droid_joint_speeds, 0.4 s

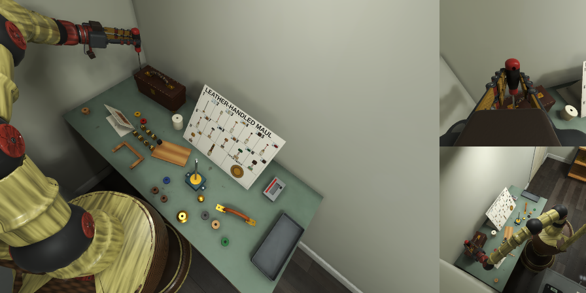R joints -33 23 53 48 -81 67 120, 797 193 329, 69 -64 -35, -68 -74 2, 32. Torso joints 243. Base. Camera 54 -276 886, 50 0 -87, 20 -97 12

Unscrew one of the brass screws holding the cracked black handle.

[0.02, 0.21, 0.01, -0.14, -0.18, 0.09, 0.17, 1.00, 0.000, 0.000, 0.000, 0.000]
